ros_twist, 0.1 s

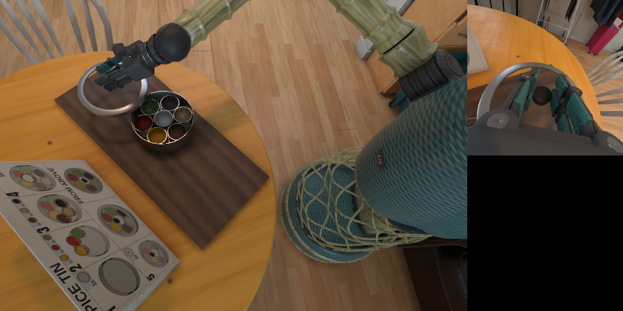R 1010 -189 916, 84 9 -54, 11 -99 0, 30. Base. Camera 716 297 1551, -9 -38 -92, -99 -1 10

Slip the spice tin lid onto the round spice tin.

twist: {linear: {x: -0.195, y: 0.082, z: -0.008}, angular: {x: 0.00, y: 0.00, z: 0.00}}
gripper: {position: 0.020}
cmd_vel: {linear: {x: 0.000, y: 0.000}, angular: {z: 0.00}}
